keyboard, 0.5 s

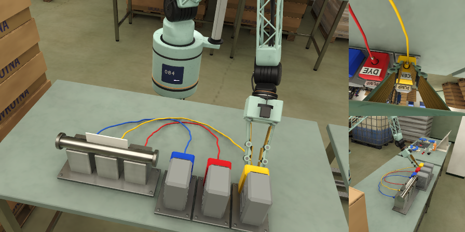R 335 781 669, -13 69 -71, 98 0 -18, 27. Camera 866, 4 65 76, 100 -7 0

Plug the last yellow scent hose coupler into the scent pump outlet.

> r7 w6 z12
